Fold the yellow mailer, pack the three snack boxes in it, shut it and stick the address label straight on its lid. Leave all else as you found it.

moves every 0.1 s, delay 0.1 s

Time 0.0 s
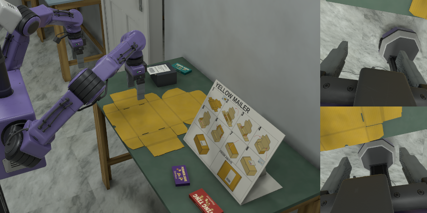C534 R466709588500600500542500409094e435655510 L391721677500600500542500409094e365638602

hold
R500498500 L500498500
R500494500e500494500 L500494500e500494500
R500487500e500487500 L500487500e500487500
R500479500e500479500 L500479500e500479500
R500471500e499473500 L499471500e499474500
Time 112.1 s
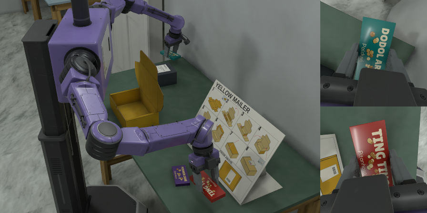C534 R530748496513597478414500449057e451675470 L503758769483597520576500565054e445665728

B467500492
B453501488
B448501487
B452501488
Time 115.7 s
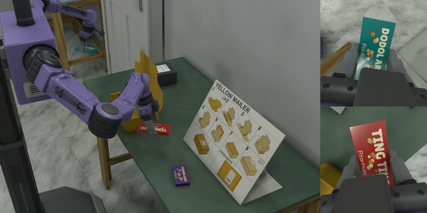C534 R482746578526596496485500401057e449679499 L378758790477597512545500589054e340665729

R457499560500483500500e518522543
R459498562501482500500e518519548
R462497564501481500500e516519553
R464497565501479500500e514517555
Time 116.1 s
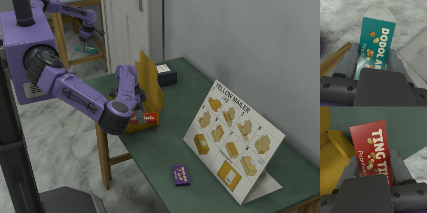C534 R468745599526597501506500400057e456686515 L378758790477597512545500589054e340665729

R469497563500477500500e511515555
R474497559500477500500e508512551
R480497550500479500500e505509543
R485497540501482500500
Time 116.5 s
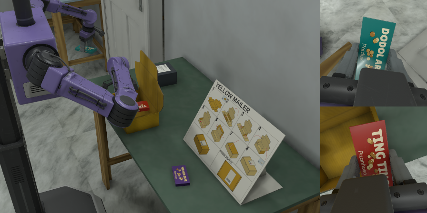C534 R460745616525597506526499404057e458690527 L378758790477597512545500589054e340665729

R491498526501488500500
R495498513501493500500
R498499505
hold
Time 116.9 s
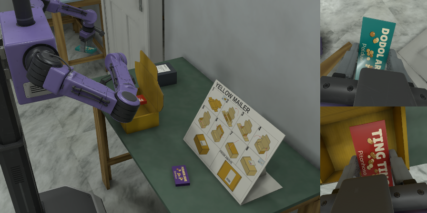C534 R457744624524597510538500408057e459691536 L378758790477597512545500589054e340665729

hold
hold
R509508503
R517517505500499500500
R518528505e494511503
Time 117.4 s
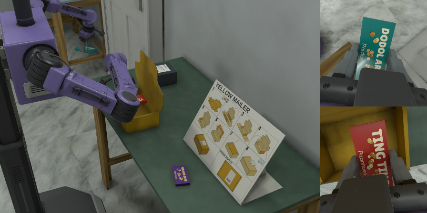C534 R458744624524597510539500408057e459691536 L378758790477597512545500589054e340665729

R513535504e492515502
R506540502e490518501
R502541500e490517501
R500540499e491515501
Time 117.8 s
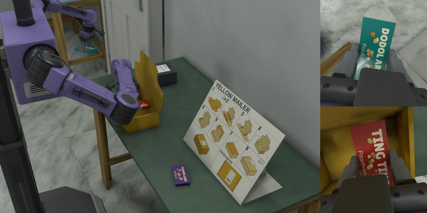C534 R462754626524597510540500408057e457695537 L378758790477597512545500589054e340665729

R500537499e492513502
R500531499e493511502
R500525500
R500516499
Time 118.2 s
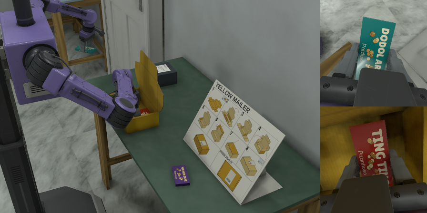C534 R462765626524597510540500408057e455699538 L378758790477597512545500589054e340665729

hold
hold
hold
hold
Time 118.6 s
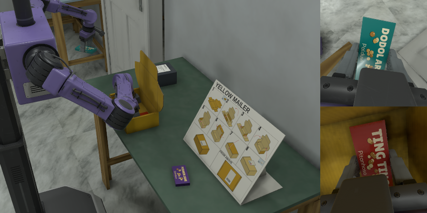C534 R462770626524597510540500408057e454700538 L378758790477597512545500589054e340665729

hold
R499499501e510485505
Re519470510
Re526455516
Re527447520
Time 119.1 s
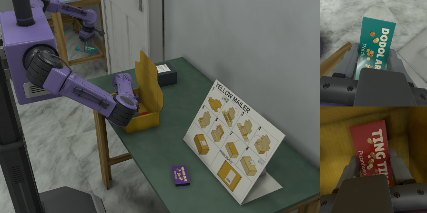C534 R462769626524596511540500408057e456697539 L378758790477597512545500589054e340665729

R500500499e524444524
Re520442527
Re515442530
Re509444536
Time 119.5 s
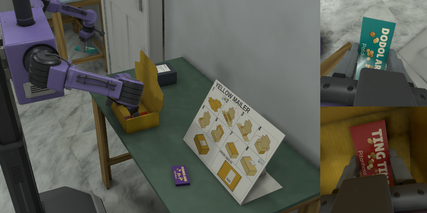C534 R462770626524596511540500408057e463682546 L378758790476597512545500589054e340665729

Re504442538
Re498443543
Re492445545
Re487450545
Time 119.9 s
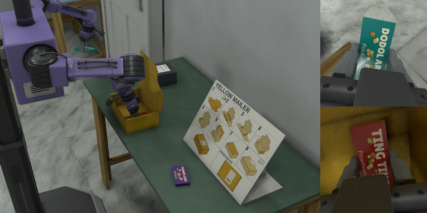C534 R462770626524596511540500408057e466665557 L378758790477597512545500589054e340665729

R502499498
hold
Re496492509
hold
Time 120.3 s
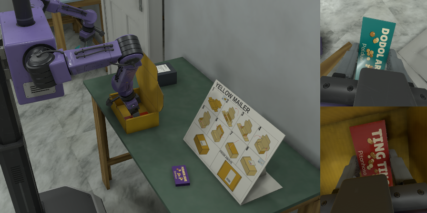C534 R462769626524597510540500408057e463652568 L377758790477597512545500589054e340665729

hold
hold
hold
R500500500500500500517
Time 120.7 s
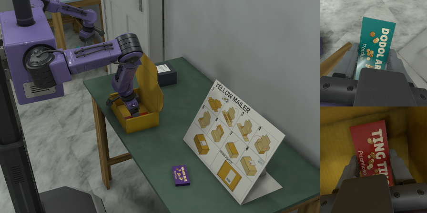C534 R462770626524597510540500408057e462652568 L378758790477597512545500589054e340665729

hold
hold
hold
R500488500
R500468500
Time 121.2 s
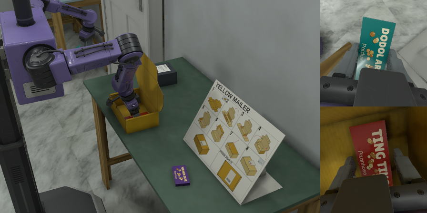C534 R462770626524597510540500408074e462652568 L378758790477597512545500589054e340665729

R500447499e498459485
R500435498e496451479
R504439490500507500500e495454476
R511454476500517501500e496463473
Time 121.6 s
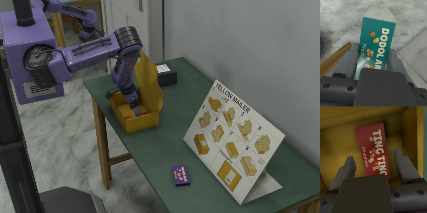C534 R462758626524596511540500408074e462642565 L378758790476597512545500589054e340665729

R519472462500527501500e498473471
R524487452499534501500e499481472
R526496446499537500500e500487473
R527501443499538500500e500490473
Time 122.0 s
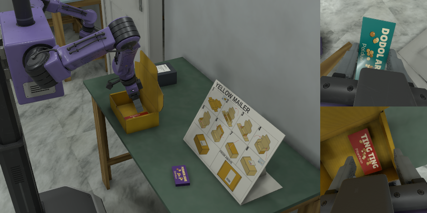C534 R467746617525597505519501402074e461632557 L377758790477597512545500589054e340665729

R527503442500538500500e501493472
R528504441500539500500e501495471
R528506441500539500500e501497471
R529507440499539500500e501500471
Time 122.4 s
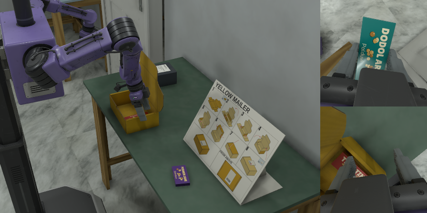C534 R475746600525597495480500402074e461629548 L377758790477597512545500589054e340665729

R530507440499538500500e500501471
R530507440499538500500e500503471
R532508440499538500500e500504472
R534508440500539500500e500506472
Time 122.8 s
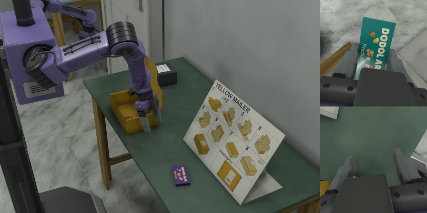C534 R484748582521597485443500418074e461630539 L378758790477597512545500589054e340665729

R536508440500539500500e500509473
R537508440500539500500e500511474
R537507443499537500500e500513477
R536506447499535500500e501515481
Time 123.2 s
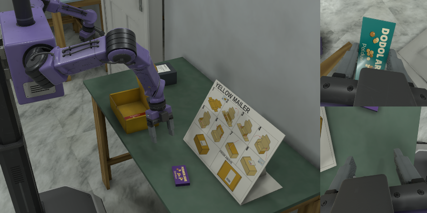C534 R494751564513597479415500448074e461632530 L378758790477597512545500589054e340665729

R533505454499530499500e501513485
R528504463500525499500e502513489
R520503474500517499500
R512502484500510500500
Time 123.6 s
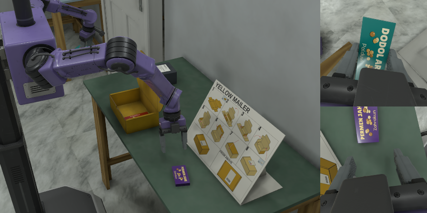C534 R504753549505597475402500479074e461636525 L378758790477597512545500589054e340665729

hold
hold
hold
hold
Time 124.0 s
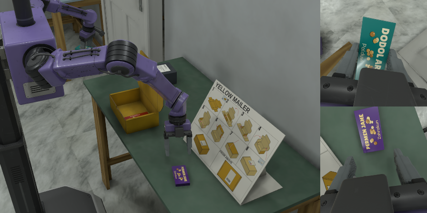C534 R507753545503597475401500488074e462638524 L378758790477597512545500589054e340665729

R502508491
R503517482
R504525473
R504529470e502521489
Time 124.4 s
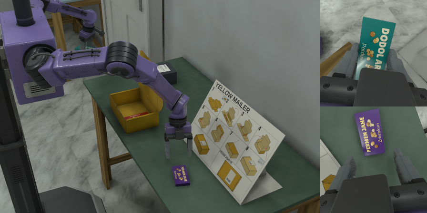C534 R508756543503597475401500488074e462639524 L377758790477597512545500589054e340665729

R504531473
R503531477
R502529484
R501525490
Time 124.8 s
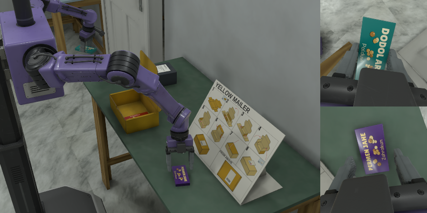C534 R509765535503597475401499488074e463645521 L378758790477597512545500589054e340665729

R501517494
hold
hold
hold
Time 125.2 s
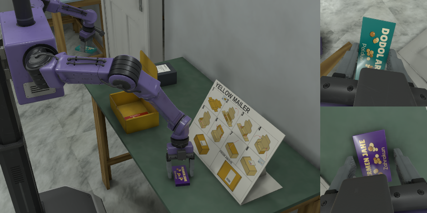C534 R509770533503597475401500488074e464650522 L378758790477597512545500589054e340665729

hold
R500500500500500500497
R500500500500500500496
hold
R500500500500500500497
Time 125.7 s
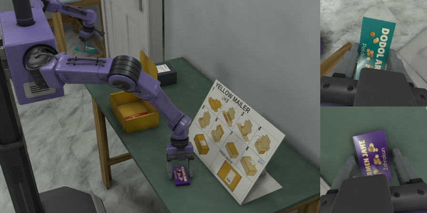C534 R509770533503597475401500488070e464650522 L378758790477597512545500589054e340665729

hold
R500500500500500500497
hold
R500500500500500500497
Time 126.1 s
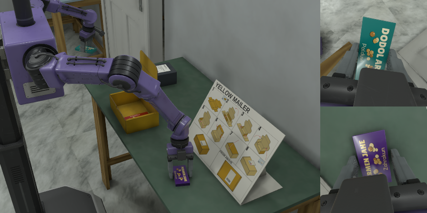C534 R509770533503597475401500488064e464650522 L378758790477597512545500589054e340665729

hold
R500499500500500500497
hold
R500499500500500500497
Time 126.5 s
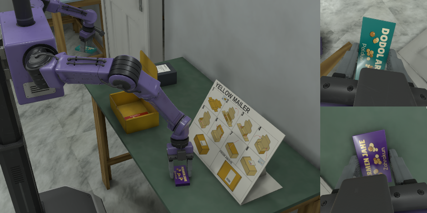C534 R509770533503597475401500488058e464650522 L378758790477597512545500589054e340665729

hold
R500500500500500500497
hold
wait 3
R499479500e495485491
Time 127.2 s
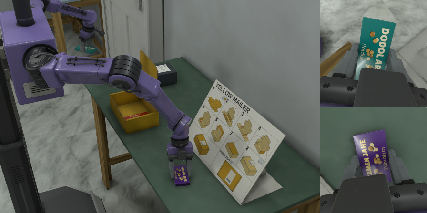C534 R509770533503597475401500488054e464650522 L378758790477597512545500589054e340665729

R497459504500499500500e490471486
R490451518500495500500e489462490
R479456535500490500500e491463500
R471468549500485500500e495468513
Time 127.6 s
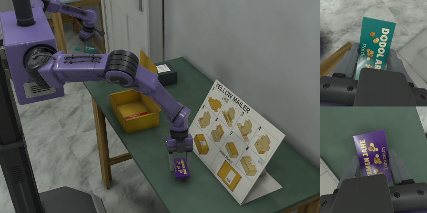C534 R507759537504597475401500484054e461641519 L378758790476596512545500589054e340665729

R467476558500481500500e498473521
R465481561500479500500e499476526
R464483562500477500500e500480530
R463485562500476500500e500482532
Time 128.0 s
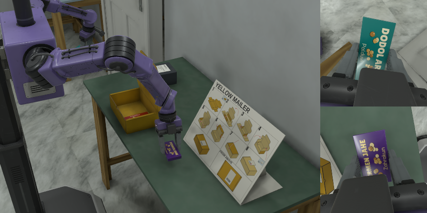C534 R499752552509597476406500467054e460634524 L378758790476597512545500589054e340665729

R463486563500474500500e500485533
R463488564500472501500e500488535
R464489564500471501500e499491536
R464491564500469501500e499494537
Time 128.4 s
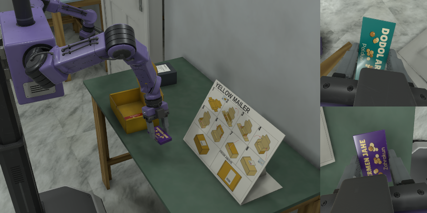C534 R488748572515597479418500443054e460629534 L378758790477597512545500589054e340665729

R463492564500467500500e499497537
R463494565500466500500
R463495566501465500500
R464496566501464500500e497503539
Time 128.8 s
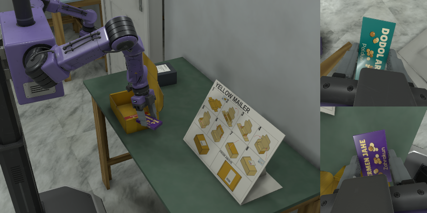C534 R477746591521596484442500419054e460627545 L378758790477597512545500589054e340665729

R463496566501463501500e496506538
R463497566500462501500e496509537
R463497567500462500500e495511538
R463498567501461500500e494513537
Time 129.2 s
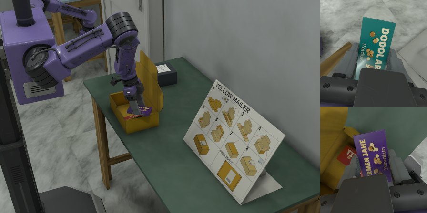C534 R466745611525597494477499403054e459629558 L378758790477597512545500589054e340665729

R463498566501462500500e494515535
R465498563501463500500e493516533
R468498558501467500500e493516530
R473499548500472500500
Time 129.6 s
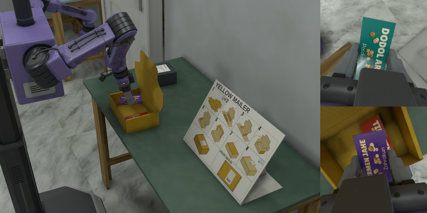C534 R455744631526597504516500401054e457633569 L378758790477597512545500589054e340665729

R479499538500478500500
R486499524500486500500
R493499512501492501500
hold
